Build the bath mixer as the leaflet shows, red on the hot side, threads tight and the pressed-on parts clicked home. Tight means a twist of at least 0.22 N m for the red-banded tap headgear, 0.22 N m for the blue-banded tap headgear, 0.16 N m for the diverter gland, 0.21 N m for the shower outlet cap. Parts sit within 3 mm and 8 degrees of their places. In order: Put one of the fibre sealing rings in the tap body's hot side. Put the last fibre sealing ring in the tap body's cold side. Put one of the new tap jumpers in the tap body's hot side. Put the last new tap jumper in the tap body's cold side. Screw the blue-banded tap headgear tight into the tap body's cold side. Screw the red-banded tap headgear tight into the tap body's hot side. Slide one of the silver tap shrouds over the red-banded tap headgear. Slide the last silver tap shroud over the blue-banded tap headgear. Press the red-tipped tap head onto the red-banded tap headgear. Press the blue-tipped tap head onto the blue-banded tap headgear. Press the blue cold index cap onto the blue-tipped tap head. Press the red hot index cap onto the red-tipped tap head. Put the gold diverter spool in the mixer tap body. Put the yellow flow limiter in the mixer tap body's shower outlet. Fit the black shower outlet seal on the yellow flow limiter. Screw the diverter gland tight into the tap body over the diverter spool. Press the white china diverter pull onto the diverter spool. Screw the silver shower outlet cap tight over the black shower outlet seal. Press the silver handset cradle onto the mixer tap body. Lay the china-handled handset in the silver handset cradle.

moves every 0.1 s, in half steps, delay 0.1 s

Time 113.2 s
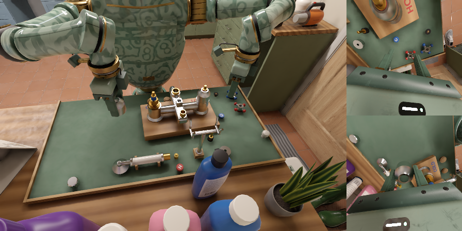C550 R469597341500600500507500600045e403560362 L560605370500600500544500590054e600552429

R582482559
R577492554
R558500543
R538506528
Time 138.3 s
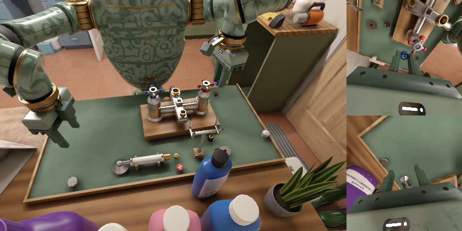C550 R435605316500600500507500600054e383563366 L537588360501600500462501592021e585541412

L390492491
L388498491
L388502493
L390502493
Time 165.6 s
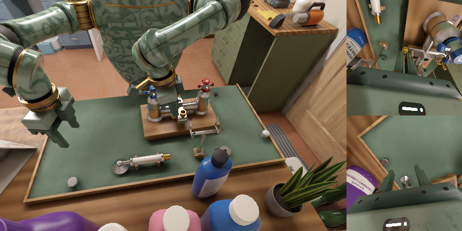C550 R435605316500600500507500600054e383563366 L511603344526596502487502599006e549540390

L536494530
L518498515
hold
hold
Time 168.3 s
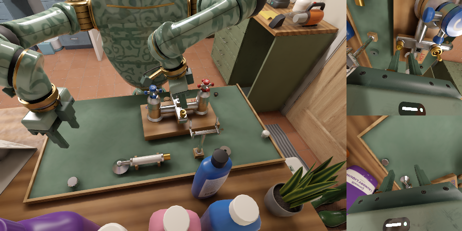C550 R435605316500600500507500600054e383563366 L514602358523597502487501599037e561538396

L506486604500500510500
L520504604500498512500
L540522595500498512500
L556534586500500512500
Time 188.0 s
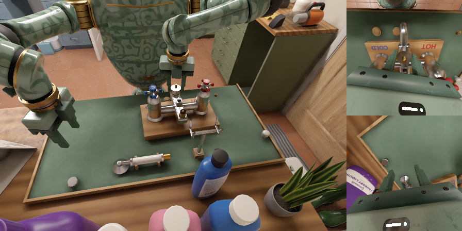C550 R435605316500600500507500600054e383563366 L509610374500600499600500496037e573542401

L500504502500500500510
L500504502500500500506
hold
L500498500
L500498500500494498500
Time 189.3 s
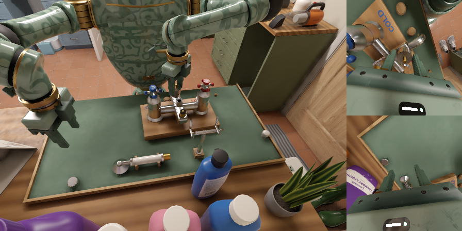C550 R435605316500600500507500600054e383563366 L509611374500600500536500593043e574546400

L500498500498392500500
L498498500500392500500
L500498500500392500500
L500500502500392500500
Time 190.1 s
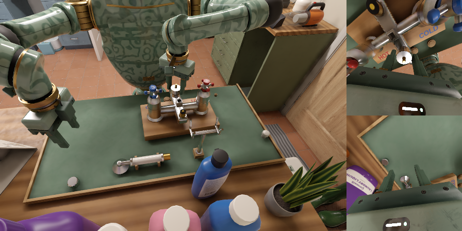C550 R435605316500600500507500600054e383563366 L508611374501600500402501521043e575550399

L500498500500392500500
L500498502500392500500
L500500502498392500500
L500500502500392498500
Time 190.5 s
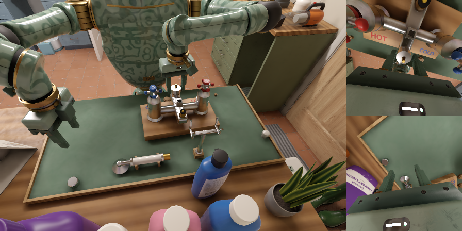C550 R435605316500600500507500600054e383563366 L509611374500600500413500452043e576554398

L500498502500392498500
L500498502500392500500
L500500502500392500500
L500500500500400500500
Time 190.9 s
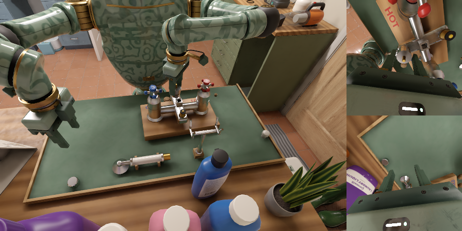C550 R435605316500600500507500600054e383563366 L509610374500600500475500403043e576558398

L500500502500438500500
L500498502500478498500
hold
L500498500500500500460
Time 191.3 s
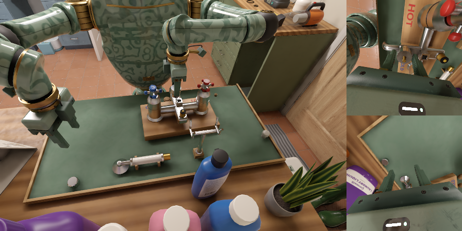C550 R435605316500600500507500600054e383563366 L509610374501600500513500401043e576560397

L500500500500500500460
L500500502500500500463
hold
L500500502500508500500
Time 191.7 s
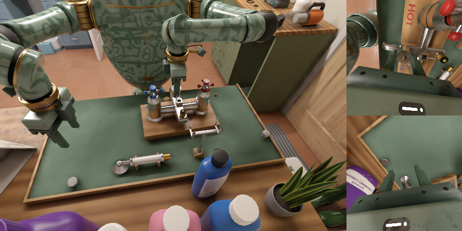C550 R435605316500600500507500600054e383563366 L509610374501600500513500401037e576560397

L500500502500544500500
L500502502500584500500
L500502500500602502500
L500502500500604502500
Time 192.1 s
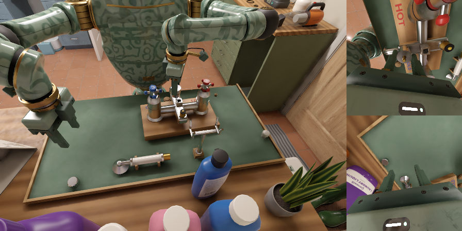C550 R435605316500600500507500600054e383563366 L509610374500600500454500411037e576557398

L500502500500604500500
L500502500500604500500
L500502500500604500500
L500502500500606500500
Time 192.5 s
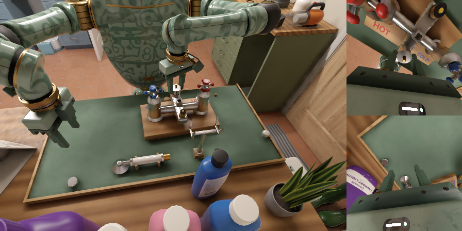C550 R435605316500600500507500600054e383563366 L509610374501600500408500460037e575553398

L500502500500606502500
L500502500500604500500
L498502500500604500500
L498502500502604500500
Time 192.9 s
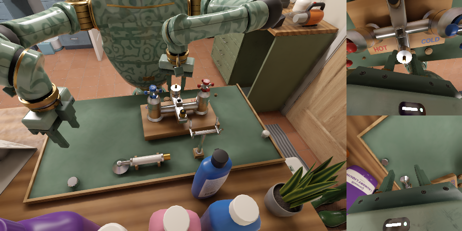C550 R435605316500600500507500600054e383563366 L509610374501600499407501537037e575550399

L498502500502606500500
L498502500502606502500
L498502500502606502500
L498502500502604502500
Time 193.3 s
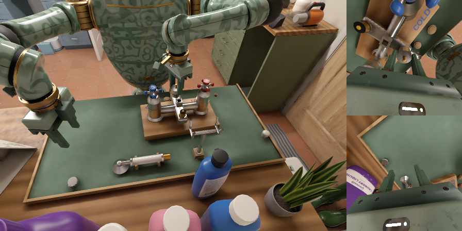C550 R435605316500600500507500600054e383563366 L509611374501600499461501592037e574547400

L498502500502604502500
L498502500502606502500
L498502502502606500500
L498502502502604500500
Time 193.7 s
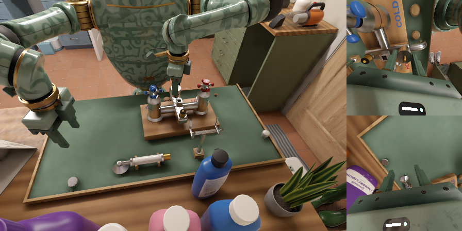C550 R435605316500600500507500600054e383563366 L509611374500600499537501593037e574544400

L498502502502604500500
L498502502502604500500
L498502502502606500500
L500502502502598500500
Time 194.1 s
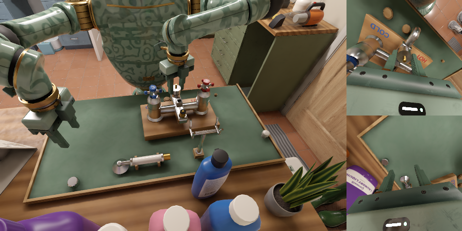C550 R435605316500600500507500600054e383563366 L509611374500600499592500539037e574543401

L500502502502562500500
hold
hold
hold
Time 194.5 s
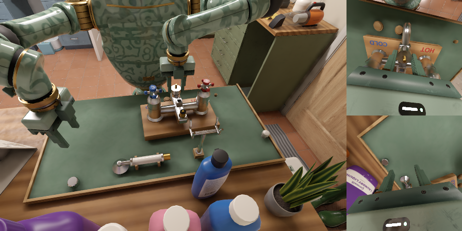C550 R435605316500600500507500600054e383563366 L509611374500600500599500513037e573542401

L500502502500500500510
L500502502500500500507
hold
hold
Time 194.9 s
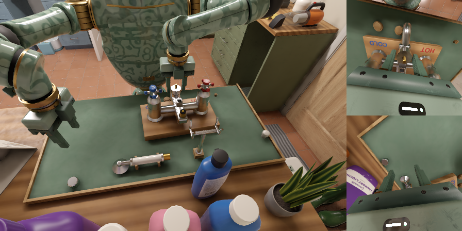C550 R435605316500600500507500600054e383563366 L509611374500600500599500513044e573542401

L500498502500474500500
L500498502500432498500
L500500500500402498500
L500500500498392500500
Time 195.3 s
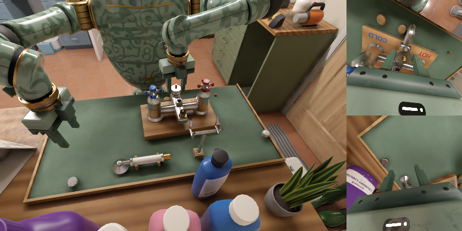C550 R435605316500600500507500600054e383563366 L509611374501600500579499562044e573543400

L500498502498390500500e504504501
L500498502500390500500
L500498502500390500500
L500500502498390500500
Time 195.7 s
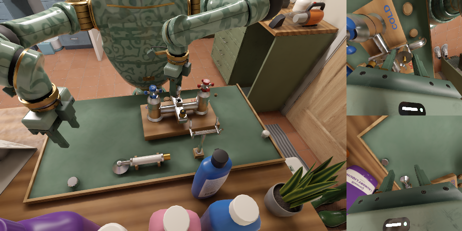C550 R435605316500600500507500600054e383563366 L509611374500600500518500598044e574545400

L500500502498390500500
L500498500500390500500
L500498500500390500500
L500500502500390500500
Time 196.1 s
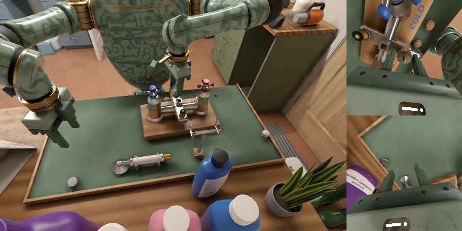C550 R435605316500600500507500600054e383563366 L509611374500600500440500580044e575548400

L500500502498390498500
L500500502498390498500
L498498502500390500500
L500498500500390500500
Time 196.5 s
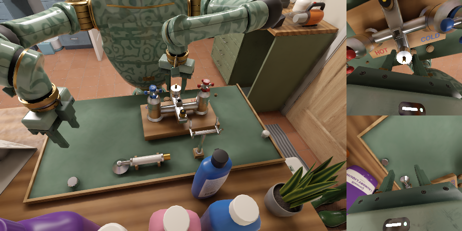C550 R435605316500600500507500600054e383563366 L508611374500600500400500510044e575551399

L500500500500392500500
L500500502498392500500
L500500502500390498500
L500498502500390498500
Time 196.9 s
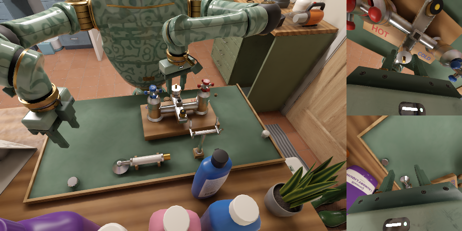C550 R435605316500600500507500600054e383563366 L509611374500600500433500426044e576555398

L500498500500390500500
L500500502500390500500
L500500502500416500500
L498500502500460500500
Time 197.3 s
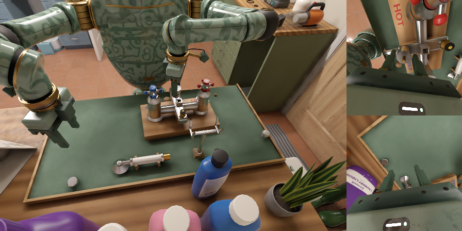C550 R435605316500600500507500600054e383563366 L509611374500600500491500400044e576559397

hold
hold
L500500502500500500460
L500500502500500500460
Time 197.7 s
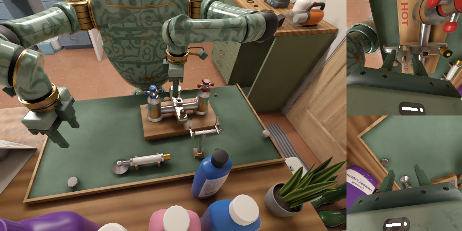C550 R435605316500600500507500600054e383563366 L509611374500600500496500400037e576560397

L500498500500500500463
hold
L500500500500526500500
L500500500500570500500
L500500500500600500500
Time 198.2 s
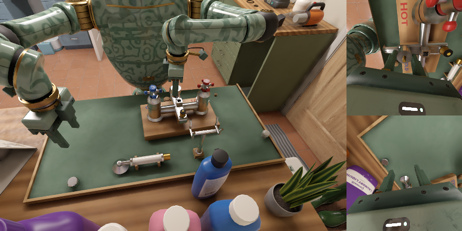C550 R435605316500600500507500600054e383563366 L509611374500600500472500404037e576558397

L500500500500608500500
L500500500500610500500
L500500500500610500500
L500500500500610500500
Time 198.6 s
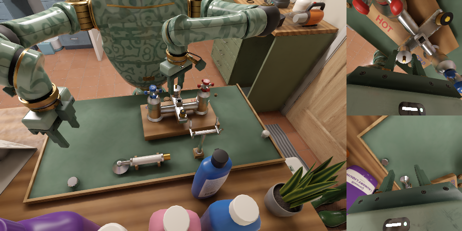C550 R435605316500600500507500600054e383563366 L509611374500600500416500446037e576554398

L500500498500610500500
L500500498500610500500
L500500498500608500500
L498500498500610502500
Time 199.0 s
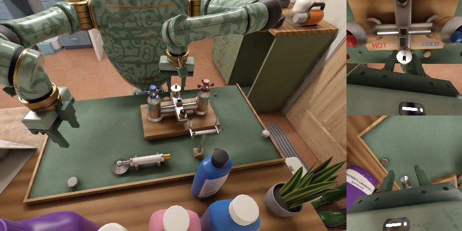C550 R435605316500600500507500600054e383563366 L509611374501600499406501534037e575550399

L498500498502610502500
L498500500502610500500
L498500500500610502500
L498500500500610502500
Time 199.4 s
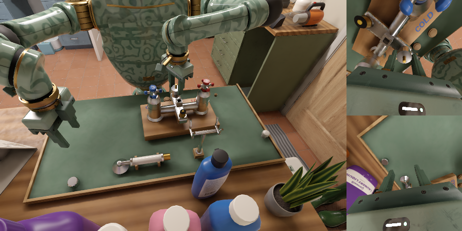C550 R435605316500600500507500600054e383563366 L509611374501600500452501588037e575547400

L498500500502610502500
L498500500502610500500
L498500502502610500500e495484503
L498500502502610500500
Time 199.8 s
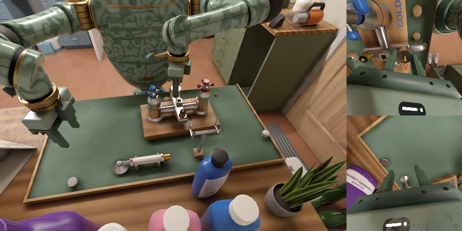C550 R435605316500600500507500600054e383563366 L509611374501600499542501591037e574544400

L498500502502610500500
L498500502502610500500
L498500502502610500500
L500500502502584500500
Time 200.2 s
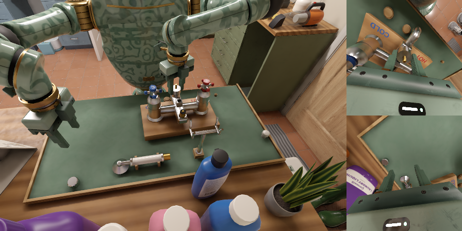C550 R435605316500600500507500600054e383563366 L509611374500600499595500531037e573542401

L500500502502540500500
hold
L500500502500502498500
hold
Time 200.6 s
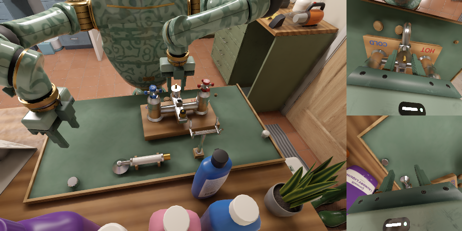C550 R435605316500600500507500600054e383563366 L509611374500600499599500513037e573542401

hold
L500500502500500500510
L500500502500500500506
hold
hold
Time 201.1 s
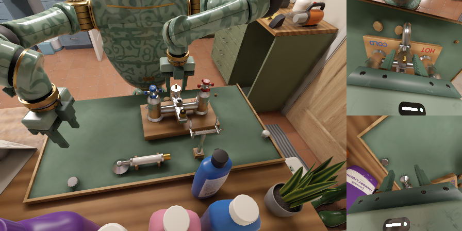C550 R435605316500600500507500600054e383563366 L509611374500600499599500513043e573542401

L500500502500474498500
L500500502500430498500
L500498500500402500500
L500498500498392500500
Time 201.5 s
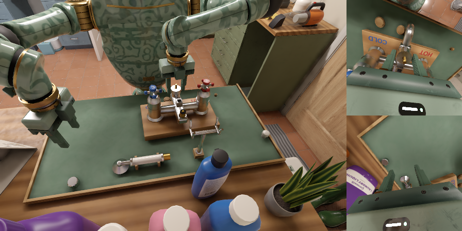C550 R435605316500600500507500600054e383563366 L508611374501600500589499545043e573543401

L500500502498390500500
L500500502500390500500
L500498500500390500500
L500498502498390500500
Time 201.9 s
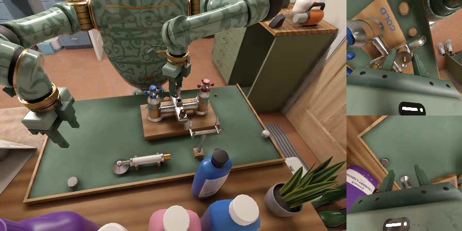C550 R435605316500600500507500600054e383563366 L509611374500600500518500598043e574546400

L500500502498390500500
L500500502500390500500e502508498
L500498500500390500500
L500498500500392498500
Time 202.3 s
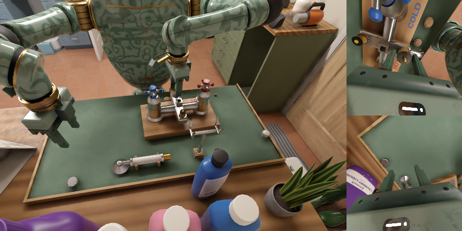C550 R435605316500600500507500600054e383563366 L509611374500600500440500580043e575548400

L500500502500392498500
L500500502498390500500
L500498502498390500500
L500498502500390500500
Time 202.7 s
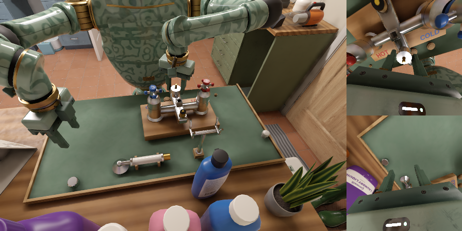C550 R435605316500600500507500600054e383563366 L509611374500600500401500510043e575551399

L500500502500390500500
L500500500500390498500
L500500502500390498500
L498498502498392500500
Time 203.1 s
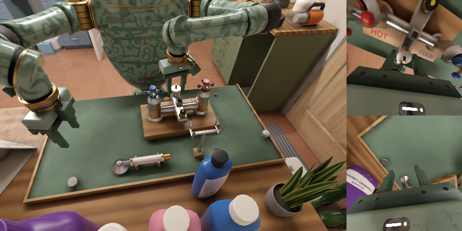C550 R435605316500600500507500600054e383563366 L509611374500600500419500441043e576555398

L500500502498392500500
L500500500500390500500
L500500500500414500500
L500498502500458498500
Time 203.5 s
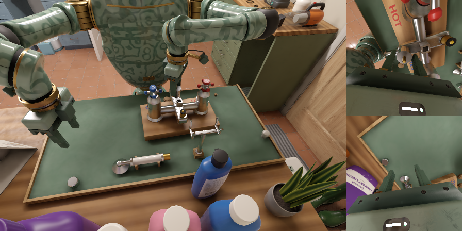C550 R435605316500600500507500600054e383563366 L509611374500600499491499400043e576559397

hold
hold
L500500502500502500460
L500500500500502502460
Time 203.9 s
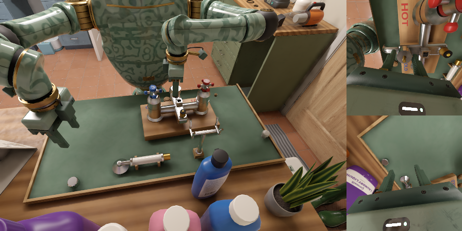C550 R435605316500600500507500600054e383563366 L509611374501600499496499400036e576559397

L500500500500500500464
L500500500500500500500
L500500502500524500500
L500500502500566500500
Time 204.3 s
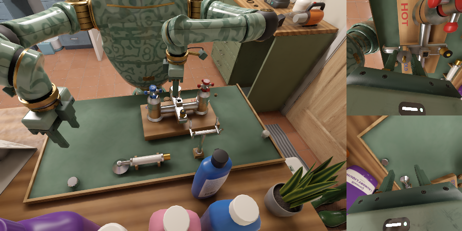C550 R435605316500600500507500600054e383563366 L509611374501600499494499400036e576559397

L500500500502594500500
L500500500502604500500
L500502500500604500500
L500502500500604500500
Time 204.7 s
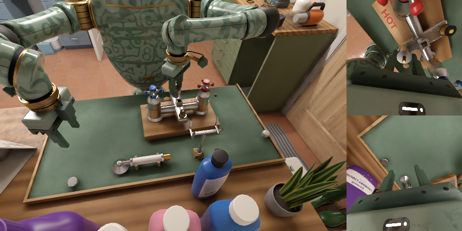C550 R435605316500600500507500600054e383563366 L509611374501600499425500434036e576555398

L500502500502606500500
L500502500502606500500
L500502500500604500500
L500502500500604500500
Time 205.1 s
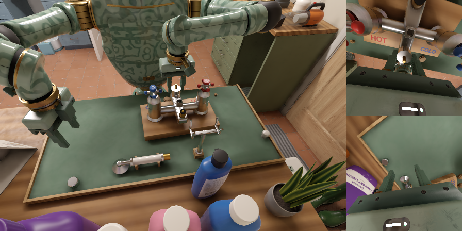C550 R435605316500600500507500600054e383563366 L509611374500600499400501507036e575551399

L500502500500604500500
L498502500502606500500
L498502500502606500500
L498502500500604502500
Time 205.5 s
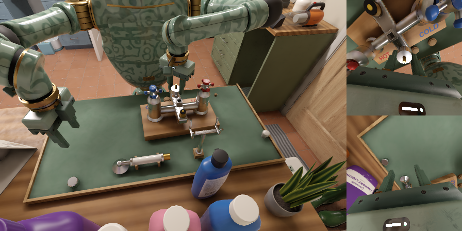C550 R435605316500600500507500600054e383563366 L509611374501600500428501569036e575548399

L498502500500604502500
L498502500502606502500
L498502500502606500500
L498502500502604500500
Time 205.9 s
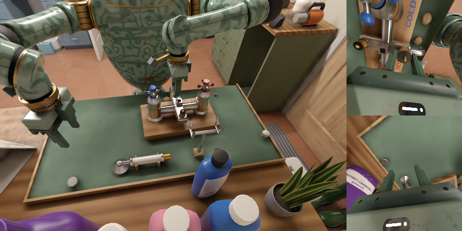C550 R435605316500600500507500600054e383563366 L509611374501600499508501600036e574545400

L498502502502604500500
L498502502502606500500
L498502502502606500500
L500502502504604501500
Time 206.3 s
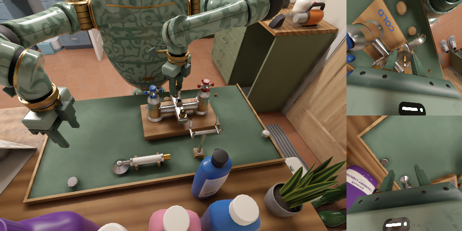C550 R435605316500600500507500600054e383563366 L509611374500600498570501572036e574543401

L500502502504604501500
L500502502502606498500e492486501
L500502502500582498500
L500502502500542498500
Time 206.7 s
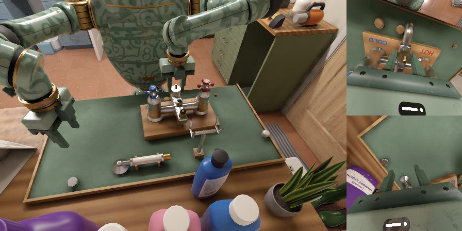C550 R435605316500600500507500600054e383563366 L509611374500600499600500505036e573541401

hold
hold
L500500500500502500510
L500500500500502500509
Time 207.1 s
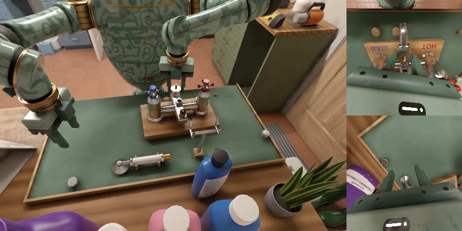C550 R435605316500600500507500600054e383563366 L509611374501600499600499495037e573541401

hold
L500500502
L500496502
L500480502
